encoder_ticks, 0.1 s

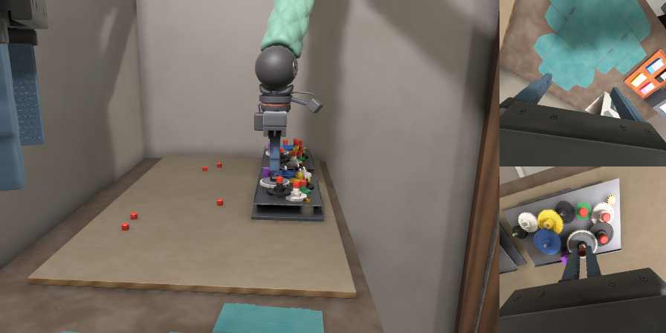R joints 5 106 -59 134 59 -42 74, 322 -556 907, 0 0 -100, 42 91 0, 13. L joints 79 28 -85 102 80 -92 74, 739 -13 1094, 0 0 -100, 0 100 0, 110. Torso joints 835. Base. Camera 693 297 1153, -33 -91 -26, -94 34 0
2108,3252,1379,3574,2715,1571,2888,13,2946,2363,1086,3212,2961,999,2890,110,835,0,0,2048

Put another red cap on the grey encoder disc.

2107,3249,1379,3571,2713,1572,2888,0,2946,2363,1086,3212,2961,999,2890,110,835,0,0,2048
